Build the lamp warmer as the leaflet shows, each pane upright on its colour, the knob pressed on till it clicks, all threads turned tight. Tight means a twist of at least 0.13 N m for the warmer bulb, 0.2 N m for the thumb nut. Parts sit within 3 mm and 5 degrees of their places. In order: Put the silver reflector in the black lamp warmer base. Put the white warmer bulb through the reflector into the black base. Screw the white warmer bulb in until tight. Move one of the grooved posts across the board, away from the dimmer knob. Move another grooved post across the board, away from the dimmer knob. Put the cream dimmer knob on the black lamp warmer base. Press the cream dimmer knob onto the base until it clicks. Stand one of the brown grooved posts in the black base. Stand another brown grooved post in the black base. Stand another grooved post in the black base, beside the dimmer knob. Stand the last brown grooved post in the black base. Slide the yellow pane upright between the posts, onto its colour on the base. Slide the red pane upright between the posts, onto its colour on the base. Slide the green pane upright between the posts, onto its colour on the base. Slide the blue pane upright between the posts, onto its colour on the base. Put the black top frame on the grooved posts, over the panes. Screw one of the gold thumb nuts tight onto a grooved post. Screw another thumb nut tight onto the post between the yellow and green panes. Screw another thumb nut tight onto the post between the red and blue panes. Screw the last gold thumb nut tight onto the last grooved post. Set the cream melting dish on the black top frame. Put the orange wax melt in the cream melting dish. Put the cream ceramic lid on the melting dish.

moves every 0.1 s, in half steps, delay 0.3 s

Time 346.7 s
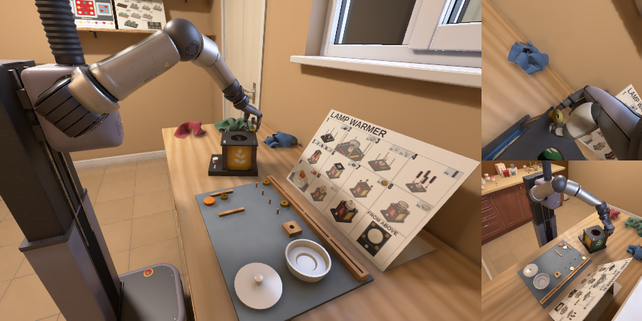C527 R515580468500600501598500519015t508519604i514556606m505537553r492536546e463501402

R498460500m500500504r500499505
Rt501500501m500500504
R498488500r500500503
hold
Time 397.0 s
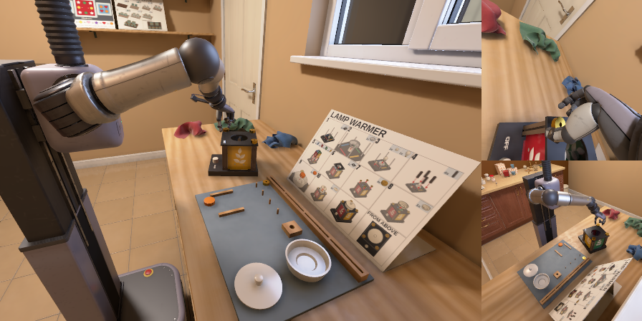C527 R483580470500600500563500577024t512514604i512564605m506536562r491534555e476511379

R525500562i500495500
R469498572
R430498529e494494529
R424498478
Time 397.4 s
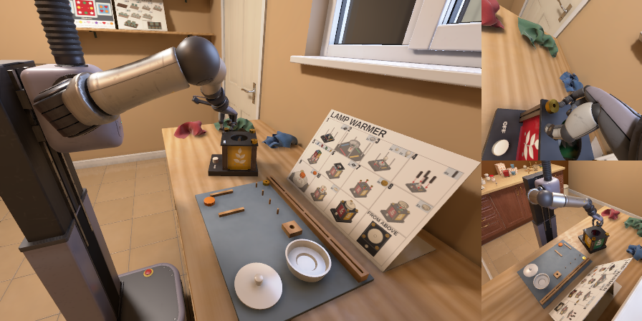C527 R491580466500600500563500577023t513515604i513565605m506536562r491534555e476512378

R470498440t507507500
R525498430t502502500
R564498471
R574502521
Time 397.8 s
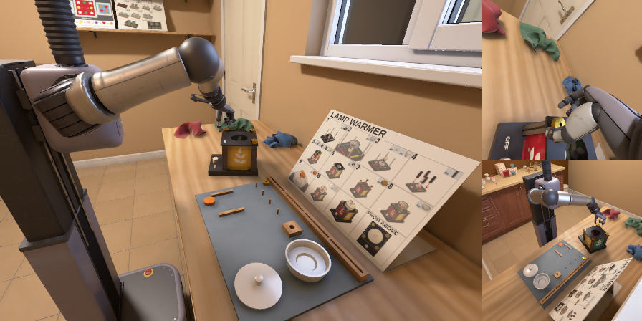C527 R483580470500600500563500577024t512514604i513564605m506536562r491534555e476511379

R526500560t499500500
R471500572i499499500e493508567
R430498531
R422498480
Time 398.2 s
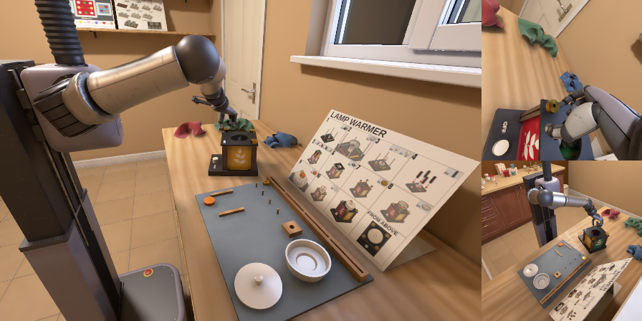C527 R491580466500600500563500577023t513515604i513564605m506536562r491534555e476512378

R470498440t507507500
R525498430t502502500
R566500471e508512467
R574502521
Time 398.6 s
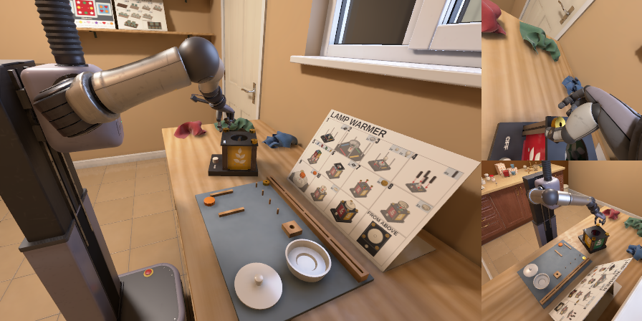C527 R483580470500600500563500577024t512514604i512564605m506536562r491534555e475510380

R526500560i500495499
R469498572i500499500
R430498531
R422498480e497482482
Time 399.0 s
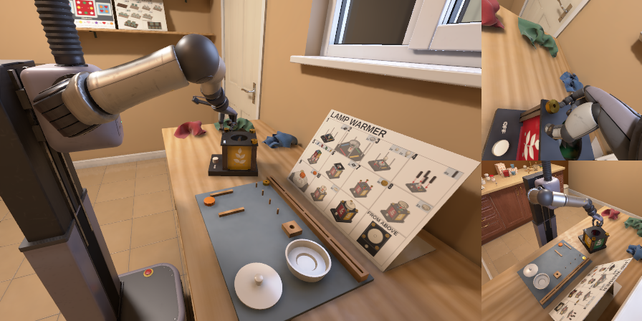C527 R491580466500600500563500577023t513515604i512564605m506536562r491534555e476512379

R470498440t506507500e504486442
R525500428t501502500e509500429
R566500471e508510467
R575500515e505516510
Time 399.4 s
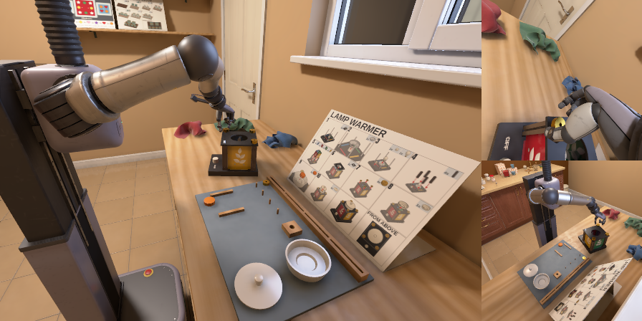C527 R483580470500600500563500577024t512514604i512564605m506536562r491534555e475509380

R537498519i500494499
R496498498i500499500
R477498482
hold
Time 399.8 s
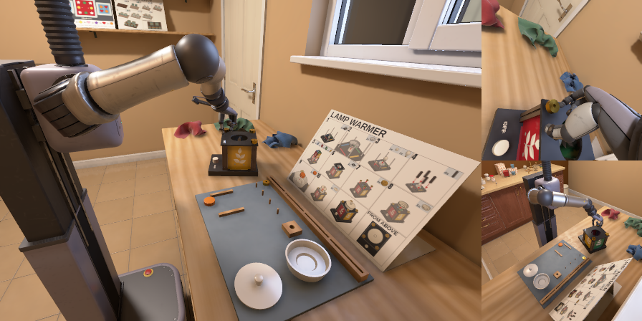C527 R492580466500600500563500577023t513515604i512565605m506536562r491534555e476511377

hold
hold
hold
hold
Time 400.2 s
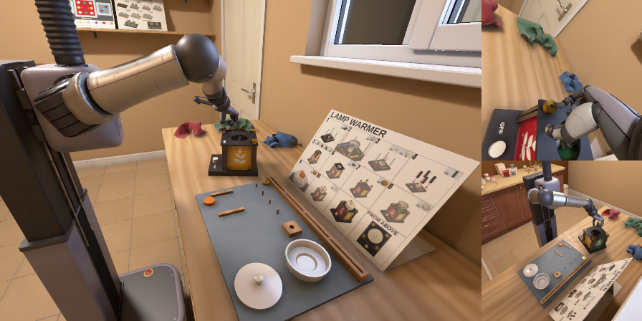C527 R489580464500600500563500577023t513515604i512564605m506536562r491534555e476510375

R515498519
R525500540
R501500562
R461502565e492506561
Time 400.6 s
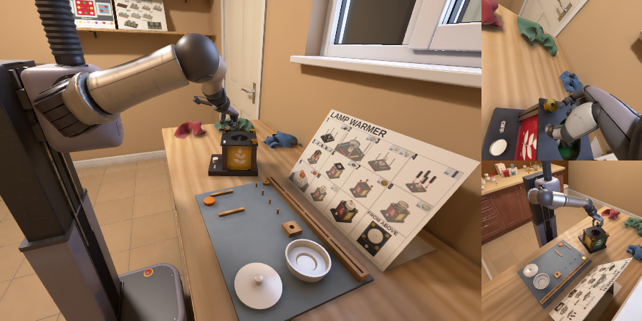C527 R490580464500600500563500577023t513515604i512564605m506536562r491534555e476510375

R428498523e494492525
R420498478t506504501
R468496440t508507501
R525498430t502502500
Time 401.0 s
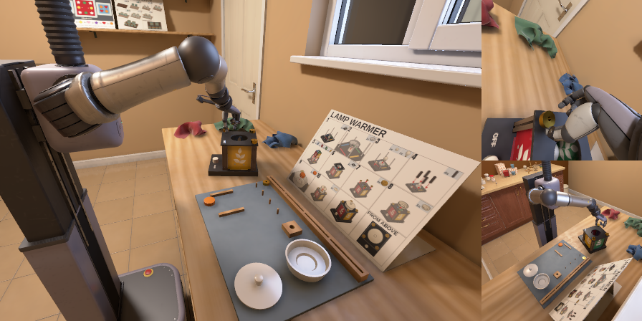C527 R490580472500600499563501577029t505509604i512564605m506536562r491534555e475511383

R566500471
R574502521
R527500562i500494500e498518556
R469498574i500498500
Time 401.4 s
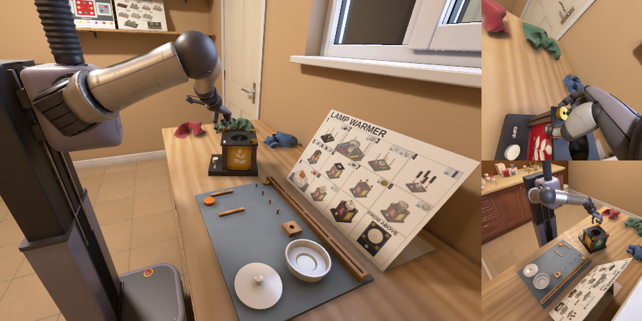C527 R485580465500600500563500578026t513515605i513570606m506536562r491534555e476509375

R430498531
R422496478i500501500
R470498440t507507500
R525500430t502502500e509498429
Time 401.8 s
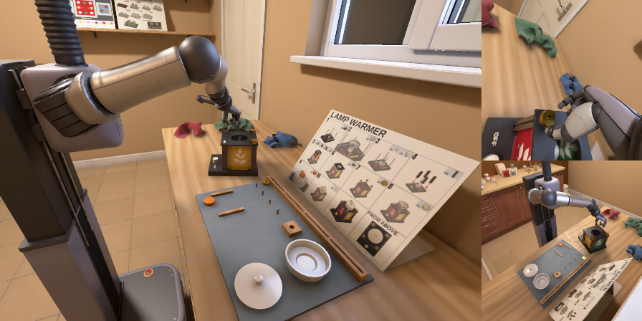C527 R490581472500600499563501577029t505509604i513563606m506536562r491534555e475511383

R564500471
R574502521i499496499
R527500562i499495499
R469498572
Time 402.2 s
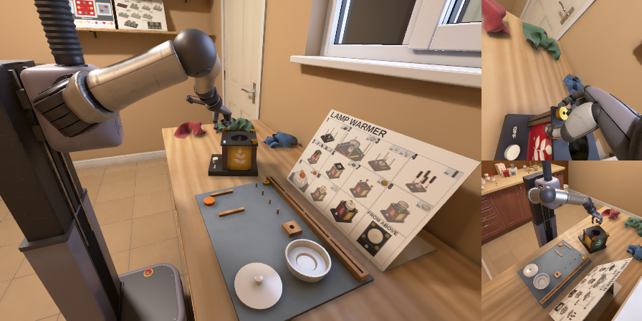C527 R485580465500600500563500578026t513515604i514570606m506536562r491534555e475509376

R430498531e492492529
R422498478
R470498440t506507500
R525498430t501502500i500500501
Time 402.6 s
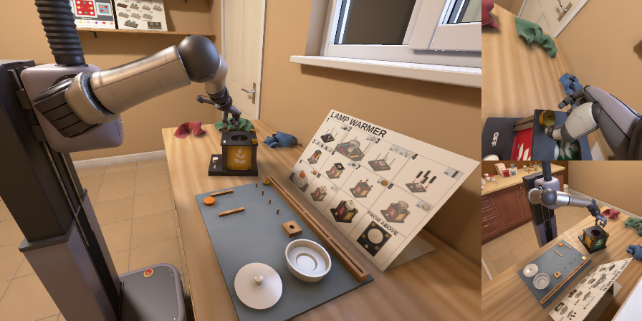C527 R490580472500600499563501577029t506508604i512564605m506536562r491534555e475510384

R564498471
R574502521
R525500562i500495499
R471500572i501499499e493510567
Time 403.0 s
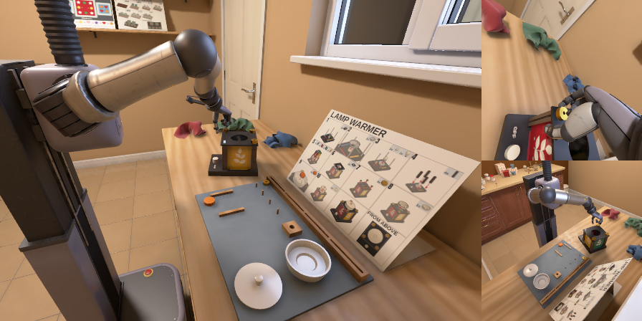C527 R485580465500600500563500578026t513515604i513570606m506536562r491534555e475508376

R430498531
R422498478i500501500
R470498440t507508500
R525498430t502502500
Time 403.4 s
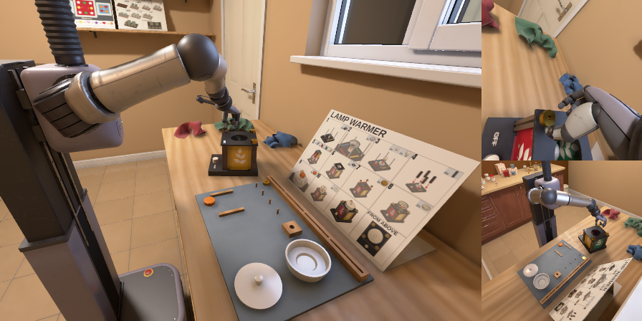C527 R489581472500600499563501577029t506508604i513563605m506536562r491534555e475510384

R566500471
R574500521
R527500562t499500500i499495500e500520556
R469500572
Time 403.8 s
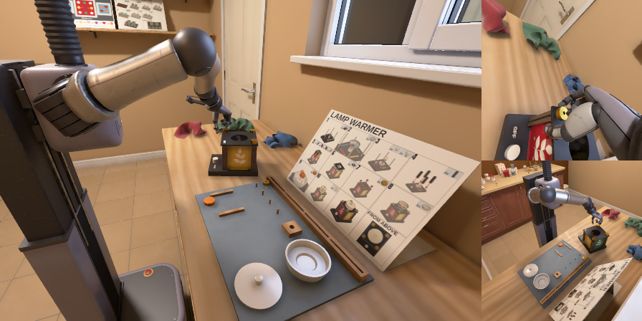C527 R485580465500600500563500578026t513515604i514570605m506536562r491534555e475508376

R428500531
R422498478t505503500
R468498440t508507500
R525498430t502502500
